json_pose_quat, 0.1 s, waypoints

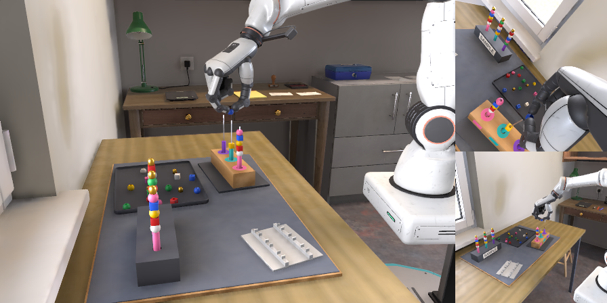R 598 -19 185, 1 0 -100, 85 52 0, 1, tips 24 51 155, 26 81 157, 9 64 89, -14 61 80, -31 59 72. Base. Camera 623 981 427, -2 -94 -33, -100 2 0
{"arm": {"position": [0.598, -0.019, 0.185], "rotation": [0.004, 0.488, 0.873, 0.000], "gripper": 0.001, "thumb": [0.024, 0.051, 0.155], "index": [0.026, 0.081, 0.157], "middle": [0.009, 0.064, 0.089], "ring": [-0.014, 0.061, 0.080], "little": [-0.031, 0.059, 0.072]}, "base": [0.000, 0.000, 0.000]}

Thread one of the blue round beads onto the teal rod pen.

{"arm": {"position": [0.597, -0.016, 0.177], "thumb": [0.025, 0.054, 0.153], "index": [0.026, 0.079, 0.156], "middle": [0.009, 0.063, 0.093], "ring": [-0.014, 0.060, 0.083], "little": [-0.030, 0.058, 0.075]}, "base": [-0.001, 0.000, 0.000]}
